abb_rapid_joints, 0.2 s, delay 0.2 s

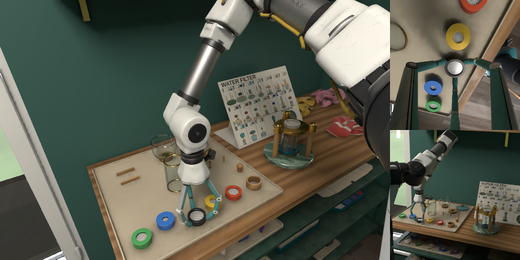R joints -48 134 6 117 -82 34 97, 370 -318 25, 0 0 -100, -62 79 0, 49, tips 0 -30 199, 26 15 199, -27 16 199. Torso joints 390. Base. Camera 197 157 575, 28 -84 -47, -95 -29 -6
MoveAbsJ [-47.7,133.6,5.7,117.1,-82.0,33.9,97.3], vmax, fine, tool0;
g_MoveTo 48.7;
Set_thumb [0.0,-30.1,199.1];
Set_index [26.4,15.1,199.3];
Set_middle [-27.5,16.0,199.4];
Set_torso [390.0];
Set_base [0.0,0.0,0.0];

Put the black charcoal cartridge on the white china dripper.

MoveAbsJ [-34.3,127.4,-2.2,120.7,-80.1,39.5,89.8], vmax, fine, tool0;
g_MoveTo 33.6;
Set_thumb [0.0,-19.8,196.9];
Set_index [13.2,6.9,196.0];
Set_middle [-13.2,7.5,196.0];
Set_base [0.0,0.1,0.0];
